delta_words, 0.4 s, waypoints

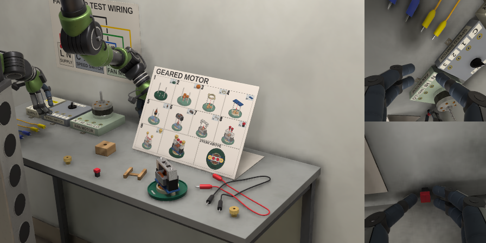R -141 827 1971, 9 99 13, -79 0 61, 24, tips 0 -21 145, 12 20 147, -12 20 147. L -502 752 1931, 26 94 21, 10 -25 96, 33, tips 0 26 145, 12 -25 147, -12 -25 147. Base. Camera 855, -1 39 92, 100 4 0

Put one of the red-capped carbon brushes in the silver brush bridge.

R near 1 close 10t500505500i500496500m500496500 L right 0 open 1t500499500i500500500m500500500 B500500500
